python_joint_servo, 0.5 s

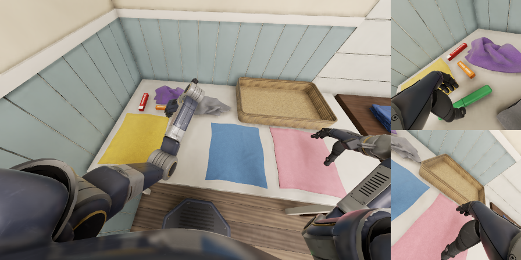R joints 74 36 -30 107 43 -103 -20, 402 -445 152, 0 0 -100, 100 -1 0, 96, tips 15 -12 123, 21 106 124, 4 106 125, -13 107 122, -28 104 102. L joints -17 42 0 68 -39 -103 90, 588 178 65, 17 -2 -99, -15 -99 0, 50, tips 15 -15 125, 21 -79 126, 4 -80 125, -12 -80 122, -27 -82 109. Torso joints 562. Base. Head 8 55. Camera 105 8 612, 57 8 -82, 14 -99 0
right.servo_j([1.292, 0.631, -0.522, 1.875, 0.755, -1.795, -0.352])
right.gripper.move(0.096)
right.move_thumb(0.015, -0.012, 0.123)
right.move_index(0.021, 0.106, 0.124)
right.move_middle(0.004, 0.106, 0.125)
right.move_ring(-0.013, 0.107, 0.122)
right.move_little(-0.028, 0.104, 0.102)
left.servo_j([-0.303, 0.729, 0.003, 1.195, -0.688, -1.802, 1.578])
left.gripper.move(0.050)
left.move_thumb(0.015, -0.015, 0.125)
left.move_index(0.021, -0.079, 0.126)
left.move_middle(0.004, -0.080, 0.125)
left.move_ring(-0.012, -0.080, 0.122)
left.move_little(-0.027, -0.082, 0.109)
torso.move(0.562)
base.move(0.000, 0.000, 0.000)
head.move(0.139, 0.958)

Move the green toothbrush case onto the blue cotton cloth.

left.servo_j([-0.322, 0.721, 0.012, 1.113, -0.682, -1.753, 1.665])
left.move_index(0.021, -0.080, 0.126)
left.move_middle(0.004, -0.079, 0.125)
head.move(0.139, 0.957)
